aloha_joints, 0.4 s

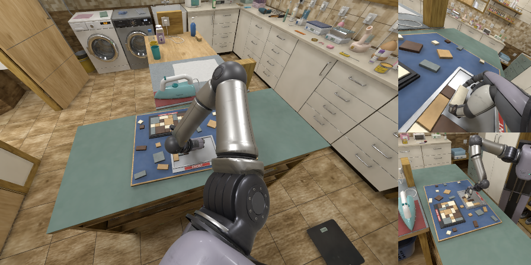R joints 131 55 5 126 69 81 27, 317 -379 38, 29 -28 -91, -70 -71 0, 30, tips 13 10 105, 13 69 105, 5 37 53, -9 36 47. Torso joints 829. Base. Head -57 52. Camera 92 -65 634, 34 -51 -79, -84 -55 0
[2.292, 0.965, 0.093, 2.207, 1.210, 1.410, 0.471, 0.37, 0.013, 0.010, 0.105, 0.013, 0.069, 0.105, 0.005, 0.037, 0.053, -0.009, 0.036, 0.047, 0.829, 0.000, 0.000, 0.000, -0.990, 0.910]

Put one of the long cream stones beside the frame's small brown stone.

[2.262, 0.963, 0.102, 2.194, 1.199, 1.398, 0.479, 0.19, 0.013, 0.022, 0.103, 0.014, 0.057, 0.104, 0.005, 0.037, 0.053, -0.009, 0.036, 0.047, 0.829, 0.000, 0.000, 0.000, -0.990, 0.910]
